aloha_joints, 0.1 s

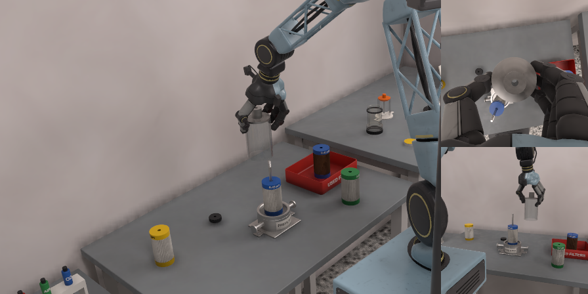R joints 28 20 24 107 -17 30 102, 767 -108 281, 42 -6 -91, -12 -99 1, 74, tips 0 -51 176, 30 39 178, 0 47 178, -30 39 178. Torso joints 469. Camera -479 936 966, 74 -53 -42, -62 -78 -11
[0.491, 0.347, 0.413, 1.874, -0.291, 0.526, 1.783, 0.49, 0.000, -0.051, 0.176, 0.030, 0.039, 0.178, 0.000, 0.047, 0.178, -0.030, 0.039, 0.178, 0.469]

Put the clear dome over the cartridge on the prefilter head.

[0.565, 0.243, 0.497, 1.920, -0.206, 0.583, 1.710, 0.39, 0.000, -0.037, 0.174, 0.030, 0.032, 0.177, 0.000, 0.036, 0.177, -0.030, 0.031, 0.177, 0.468]
